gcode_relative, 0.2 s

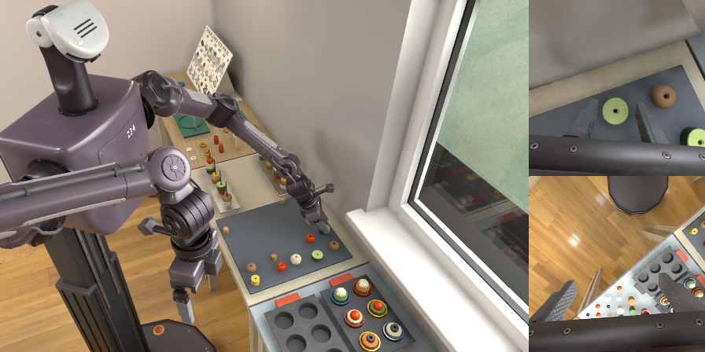R 390 -213 478, 0 0 -100, 0 100 0, 110. L 560 428 49, 48 12 -87, 25 -97 0, 50. Base. Camera 636 -639 1166, -21 73 -65, 96 27 0

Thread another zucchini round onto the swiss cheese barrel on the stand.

T2 G91 G1 X0.1 Y-0.8 Z-11.3 A0.3 B0.2 C0.0 S44.6
